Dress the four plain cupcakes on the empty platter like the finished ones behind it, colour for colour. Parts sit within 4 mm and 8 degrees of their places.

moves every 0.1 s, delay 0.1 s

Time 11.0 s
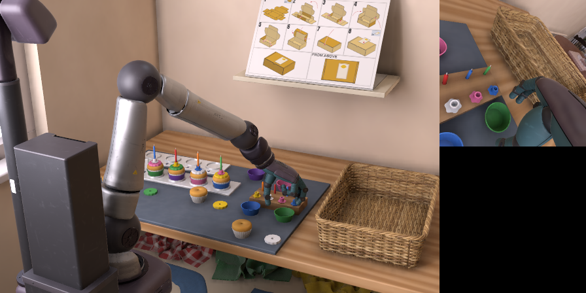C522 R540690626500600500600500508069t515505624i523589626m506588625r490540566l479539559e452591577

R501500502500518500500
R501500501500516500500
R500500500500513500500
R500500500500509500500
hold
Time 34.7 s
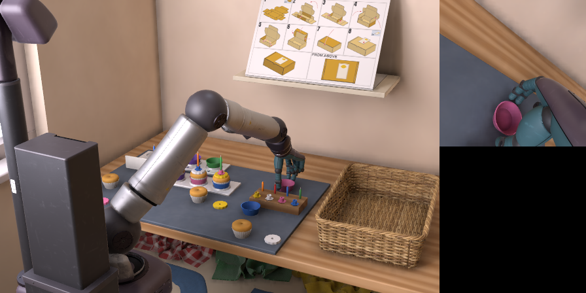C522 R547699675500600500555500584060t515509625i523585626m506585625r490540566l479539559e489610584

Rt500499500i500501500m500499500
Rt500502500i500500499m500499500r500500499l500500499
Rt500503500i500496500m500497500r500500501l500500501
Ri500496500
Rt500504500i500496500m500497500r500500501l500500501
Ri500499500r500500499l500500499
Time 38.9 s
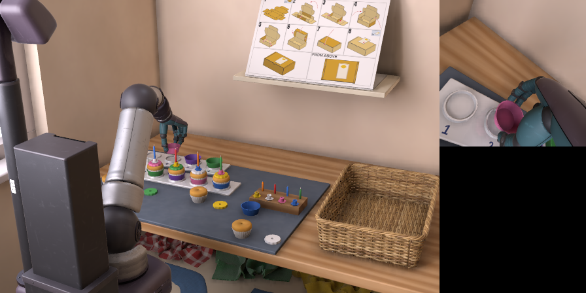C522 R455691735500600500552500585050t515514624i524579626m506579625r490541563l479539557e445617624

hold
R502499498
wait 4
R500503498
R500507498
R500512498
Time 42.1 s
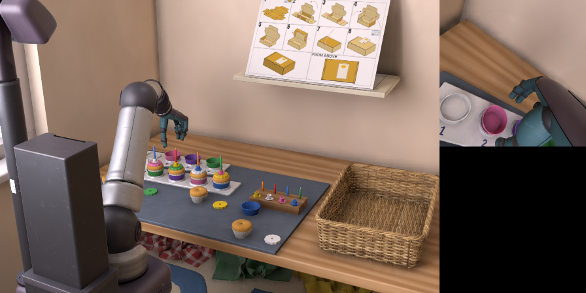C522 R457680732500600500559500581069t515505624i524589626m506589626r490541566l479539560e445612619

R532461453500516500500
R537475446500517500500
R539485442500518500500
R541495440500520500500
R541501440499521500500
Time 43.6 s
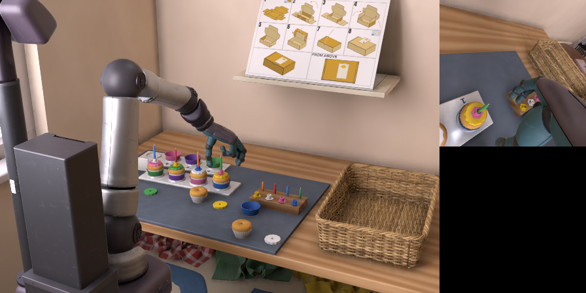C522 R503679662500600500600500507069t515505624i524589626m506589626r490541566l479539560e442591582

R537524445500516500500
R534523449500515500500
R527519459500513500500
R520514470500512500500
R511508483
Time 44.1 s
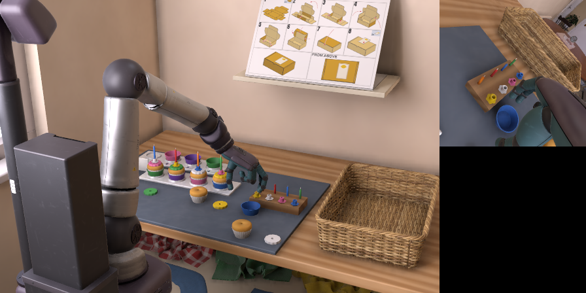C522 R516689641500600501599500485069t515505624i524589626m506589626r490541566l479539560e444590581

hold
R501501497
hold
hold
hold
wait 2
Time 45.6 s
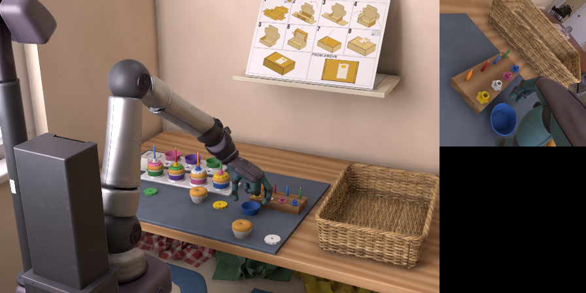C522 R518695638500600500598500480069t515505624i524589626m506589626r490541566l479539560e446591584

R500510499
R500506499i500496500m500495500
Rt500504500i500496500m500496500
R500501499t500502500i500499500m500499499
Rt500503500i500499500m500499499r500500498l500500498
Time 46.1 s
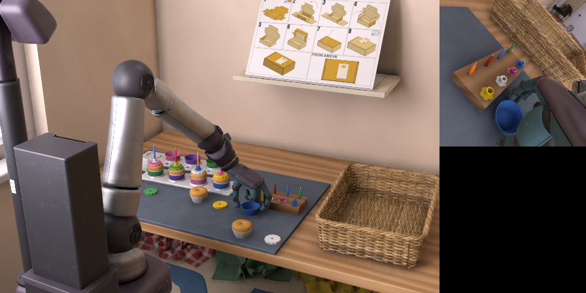C522 R518700638500600500598500480058t515511624i524584626m506583626r490541566l479539560e447592586

Rt500501500m500499500r500499500l501500500
Rt500502500i500498500m500498500r500500499l500500499
Rt499502500i500495500m500497500r500500501l500500501
Rt500503500i500499500m500499500
Rr500500499l500500499
Rt500504500i500501500m500499500r500500498l500500498
Rt500503500i500499500m500498500r500500497
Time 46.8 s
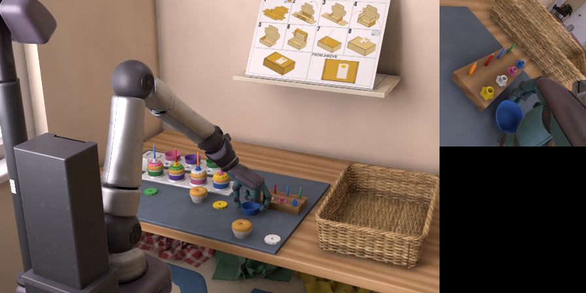C522 R518700638500600500598500480052t515514624i524581626m506581625r490540566l479539559e447592587

hold
Rm500497500l501501499
hold
R500498499
R500491499500497500500
R500481500500494500500
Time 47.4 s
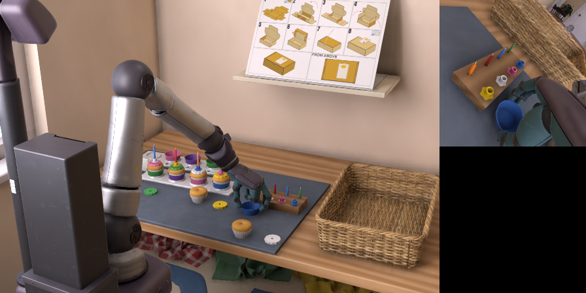C522 R518699638500600500598500481051t515515624i524581626m506580626r490540563l479540557e447592586

R498465501500491500500
R496451504500490500500
R492440509500488500500
R487437515500487500500
R479440524500486500500
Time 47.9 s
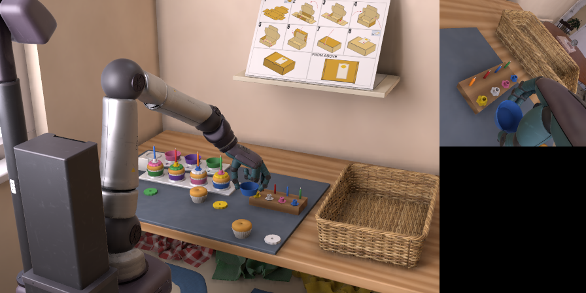C522 R517682640500600500600500494051t515515624i524581626m506580626r490540563l479540557e444589577

R472447533500485500500
R465458541500484500500
R461469547500484500500
R457481551500483500500
R456490553500483500500
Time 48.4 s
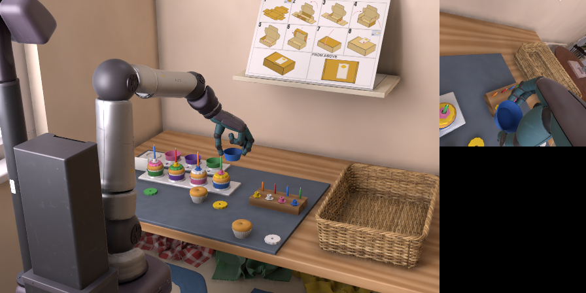C522 R502662659500600500598500519051t515515624i524581626m506580626r490540563l479540557e440588572

R455498554500482500500
R455503554501482501500
R456508554501481501500
R456511553501481500500
R456514552500481500500
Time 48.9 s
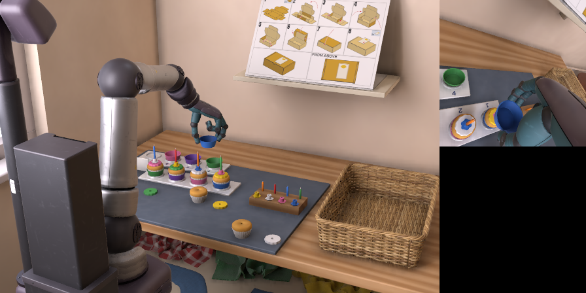C522 R484664683500600500590500544051t515515624i524581626m506580626r490540563l479540557e442591584

R456516552501482500500
R457518552501482500500
R458520552501482500500
R457521551500482500500
R458523551501483500500
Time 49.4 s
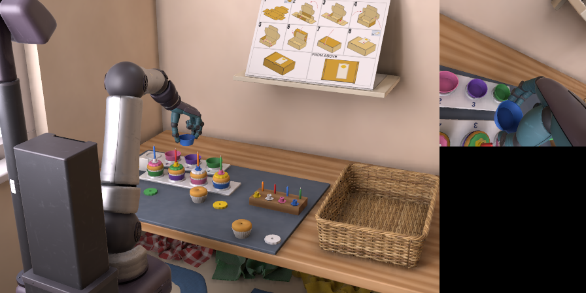C522 R466672706500600500575500567051t515515624i524581626m506580626r490540563l479540557e442597600

R458524550501483501500
R459525550501484501500
R458525550501485501500
R458526549501486500500
R460526547501487500500e495541543
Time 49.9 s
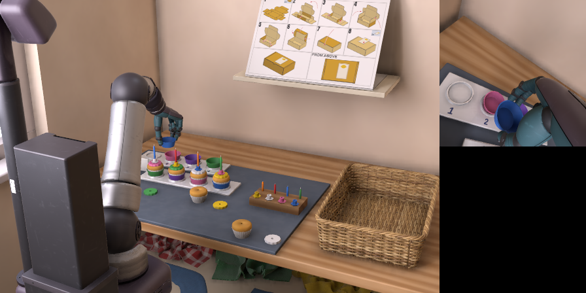C522 R449683728500600500557500582051t515515624i524581626m506580626r490540563l479540557e441610618

R463525544501488500500
R471520535501489500500
R479514525501491500500
R488507514501494500500
hold
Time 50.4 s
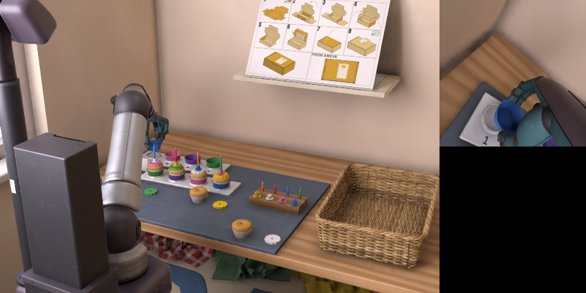C522 R437691743500600500544500590051t515515624i524581626m506580626r490540563l479540557e439624630

hold
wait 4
R501498498
hold
hold
hold
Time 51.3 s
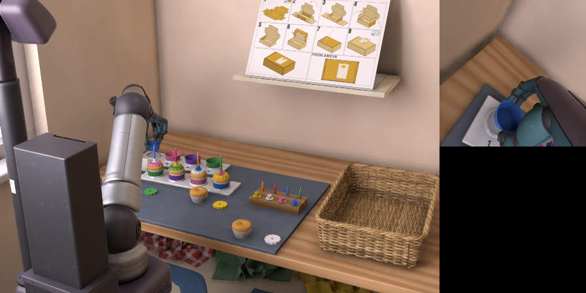C522 R437691744500600500543500590051t515515624i524581626m506580626r490540563l479540557e439624630

R501503498
R501507498
R501512498
R501513499
R501513499
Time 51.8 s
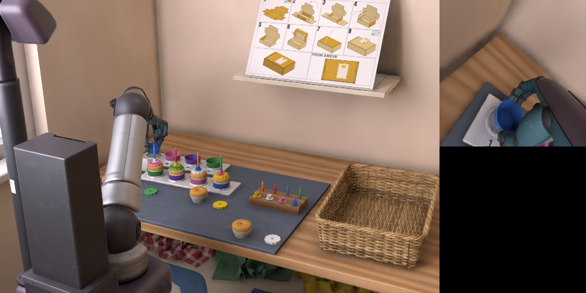C522 R437694744500600500544500590051t515515624i524581626m506580626r490540563l479540557e439624630

R500510499
R500507498
Ri500499500
R500501499t500501500i500499500m500499500
Rt500499500i500501500m500501500
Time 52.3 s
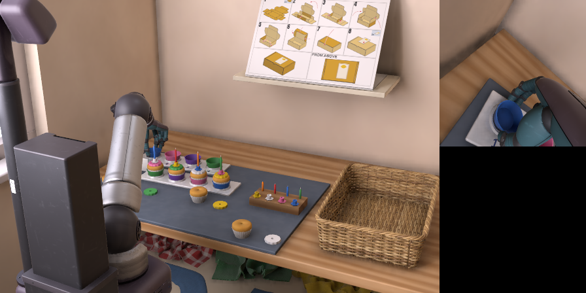C522 R437698744500600500543500590050t515515624i524580626m506580626r490540563l479540557e439625631

Rt500496500i500504500m500504500
Rt500495500i500505500m500505500
Rt500495500r500500501l500500501
Rr500500502
Rt500498500l500500502
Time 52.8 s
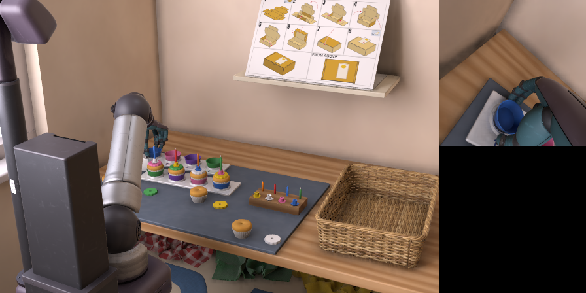C522 R437698744500600500543500590061t515509624i524585626m506585626r490540564l479540558e439626631

Rr500500502
Rl500499501
Rl500499501
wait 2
R501491498t500498500i500502500m500502500
R500481497500499500500
R496465491500498500500
R491456482500496500500
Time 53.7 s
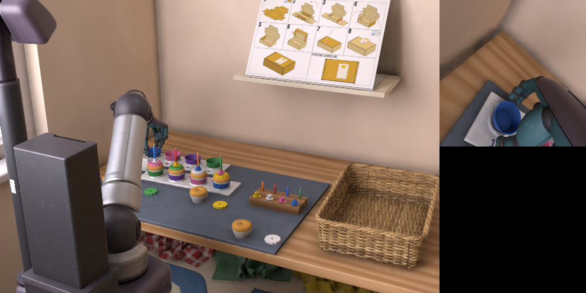C522 R436693743500600500543500590065t515507624i524587626m506587626r490540566l479539559e439624630

R482457467500495500500
R474466454500493500500
R468478444500492500500
R465488439500491500500
R465495437499491500500
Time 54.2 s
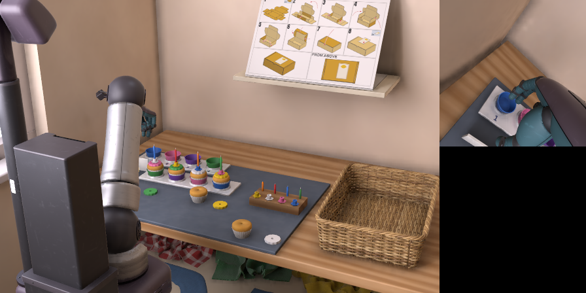C522 R425680725500600501534499594065t515507624i524587626m506587626r490540566l479539559e437606613

R464500437499491500500e498470456
R465503438499490500500
R464505438500490500500
R464506437500490500500
R464508437499490501500
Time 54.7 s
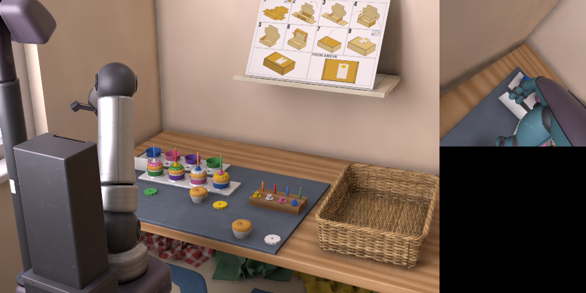C522 R409681699501600501520499598065t515507624i524587626m506587626r490540566l479539559e435595595

R465509438499490501500
R465510439499491500500
R466511440500491500500
R468511444500492500500
R475510455500493500500
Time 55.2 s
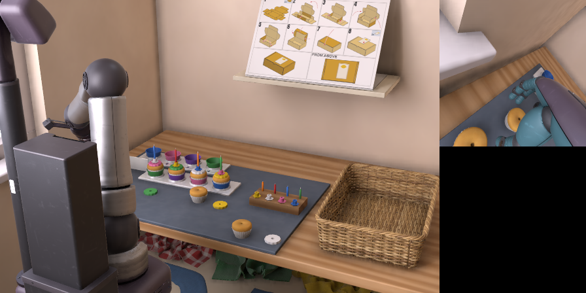C522 R395685677500600501507499600065t515507624i524587626m506587626r490540566l479539559e433590582

R482508467499494500500
R490504481
hold
R499500497
hold
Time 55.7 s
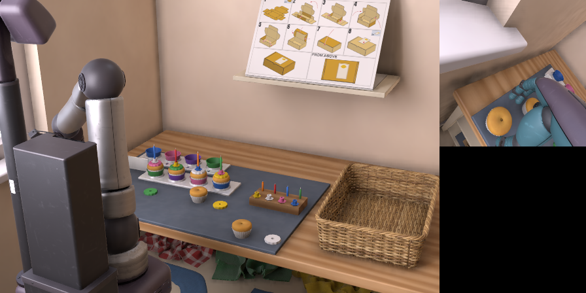C522 R388688666500600500501500600065t515507624i524587626m506587626r490540566l479539559e432589576

hold
hold
hold
R501500500
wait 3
R500505499
R501510499
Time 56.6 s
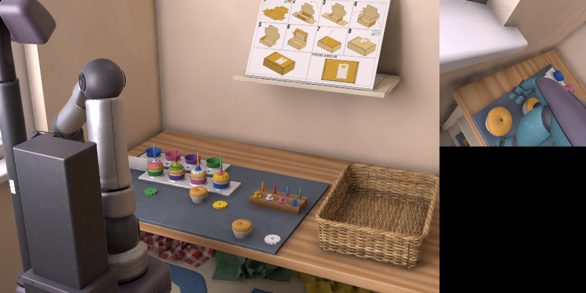C522 R388688667500600500501500600065t515507624i524587626m506587626r490540566l479539559e432589576

R501516499
R501517500
R501516500
R501514499t500505500i500496500m500495500
R501510499
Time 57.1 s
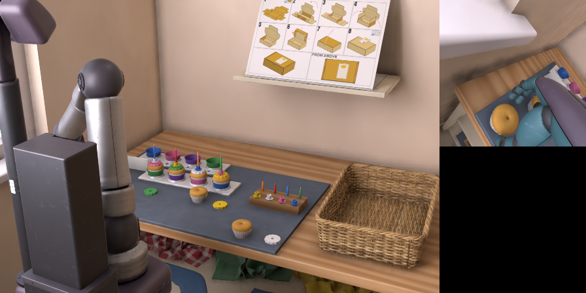C522 R388695667500600500501500600065t515507624i524587626m506587626r490540566l479539559e431590580

R501506499i500496500m500495500
Rt500504500i500496500m500495500
R500501499t500504500i500495500
Ri500498500
Rt500503500i500496500m500497500
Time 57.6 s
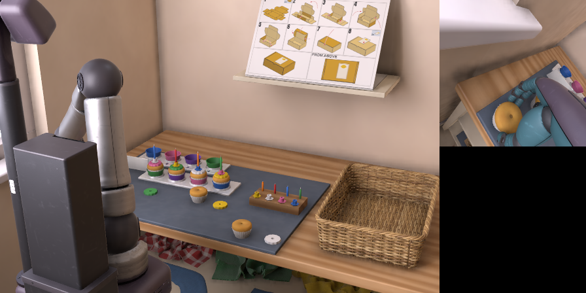C522 R389697667500600500501500600050t515514625i524579626m506579626r490540566l479539559e430590581

Ri500498500
Rt500503499m500497499r500500498l500500498
Rt500505499i500498499m500497499r500500497
Rl501500497
Ri500498500r499500497l501501498
Rt500504500r499501498
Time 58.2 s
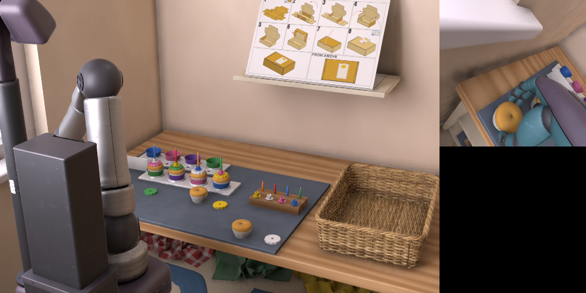C522 R388697667500600500501500600047t515516624i524578625m506577625r490540562l479539557e430590581

Rl500501499
hold
R501495499
R501487500
R505476507
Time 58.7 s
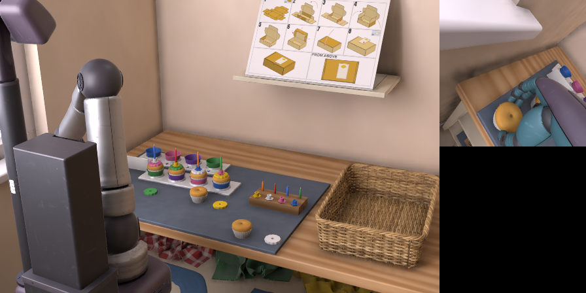C522 R389696667500600500501500600046t515516624i524577626m506577625r490541561l479540556e430590581

R511467518
R520464531t500504500i500497500m500497500r500500499l500500499
R527467543
R532474551
R534480556
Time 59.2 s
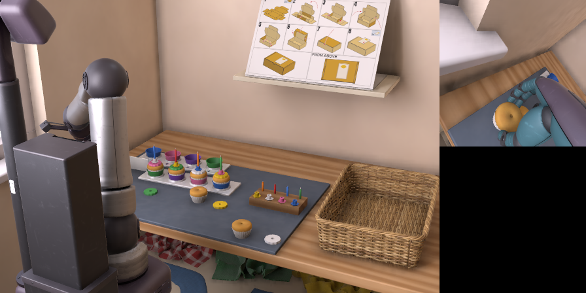C522 R397683680500600500501500600045t515516624i524576626m506576626r490541560l478540555e434590582

R536485558t500503500i500499500r500500501
R536488559t500502500l501500501
R536490559m500499500r500500502e518518541
R536492559l501499502
R537495559t500501500r500500502
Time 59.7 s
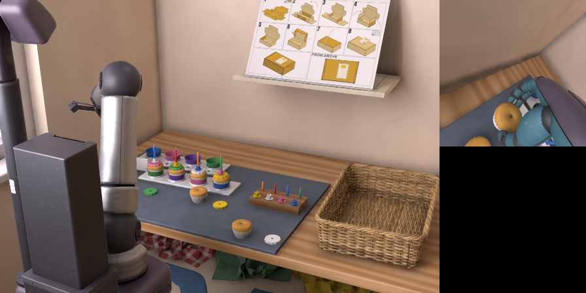C522 R411678703500600499501501600045t515516625i524576626m506576626r490541562l479540556e439595594

R537497559
R537501559l500500501
R536504559r500500501
R534509557l500500501
R533515554
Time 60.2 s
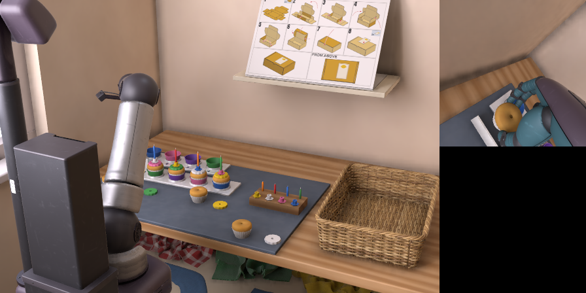C522 R428679730500600499501501600045t515516625i524576626m506576626r490541564l479539558e448611617

R528518544i500500499
R521518532
R512513519r500500501
R506507508
Rt500504499i500498500m500498499r500500499
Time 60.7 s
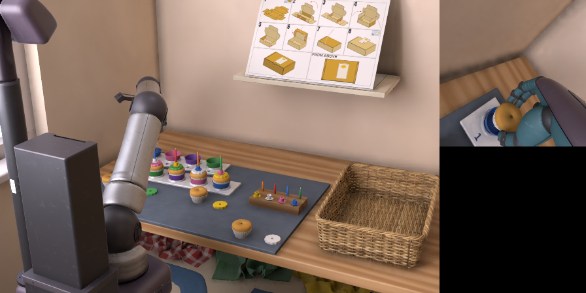C522 R437686744500600499501501600045t515516625i524576625m506576626r490541565l479539558e450624628

R501499499501500500500t501505499r500500498l500500498
Rr500500497
hold
Rt500504500m500497500r500501498l501501499
hold
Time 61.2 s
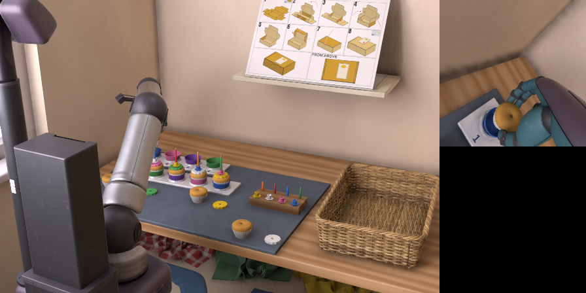C522 R437686744500600500501500600044t516517624i524576625m506576625r490541562l478540556e450624628

hold
R500498498t499502500m500499500
Rr500500501
Rt499501500l500499501
Rt500501500i500500501r500499502
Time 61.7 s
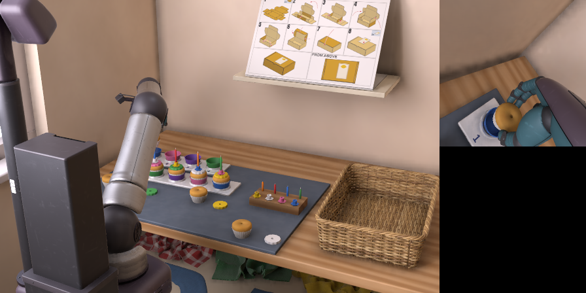C522 R437686744500600500501500600044t515516625i524575625m506575626r490541562l479540556e450624628

Rl500499501
Rl500500501
R500500499r500500501
R500504499l500500501
R500510499r500500501
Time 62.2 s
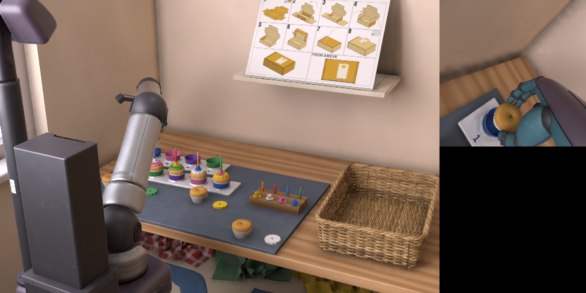C522 R437686744500600500501500600045t515516625i524576626m506575626r490540564l478539557e450624628

R500515499
R501517499t500501500
R501516499
R501514498
R500509499i500500499
